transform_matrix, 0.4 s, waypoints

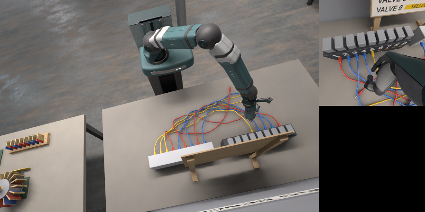R 430 497 957, -26 62 -74, 64 -46 -61, 5, tips 18 33 107, 18 62 108, 6 43 74. Base. Camera 799 75 2004, -45 -11 -89, 12 98 -18
matrix: 0.719 0.645 -0.259 0.430 0.636 -0.459 0.620 0.497 0.281 -0.611 -0.740 0.957; gripper: 0.005; thumb: 0.018 0.033 0.107; index: 0.018 0.062 0.108; middle: 0.006 0.043 0.074
base: 0.000 0.000 0.000

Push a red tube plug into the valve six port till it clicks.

matrix: 0.348 0.880 -0.324 0.411 0.833 -0.132 0.537 0.516 0.430 -0.457 -0.779 0.950; index: 0.017 0.062 0.108
base: 0.000 0.000 0.001
